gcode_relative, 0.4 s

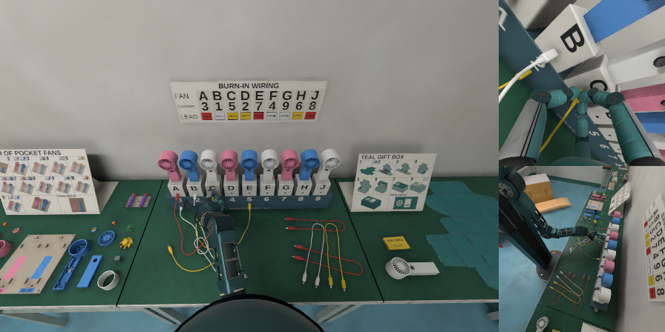R 603 150 138, 93 2 -37, 21 -86 47, 1, tips 0 -12 150, 1 0 145, -11 6 150. Base. Head 0 46. Camera 110 0 817, 70 0 -72, 0 -100 0

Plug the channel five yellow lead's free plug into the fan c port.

G91 G1 X-2.5 Y0.1 Z0.5 A0.0 B0.0 C0.0 S12.1
M100 (thumb) 0.0 -8.3 5.9
M100 (index) 6.5 3.7 7.7
M100 (middle) -10.0 5.5 10.7
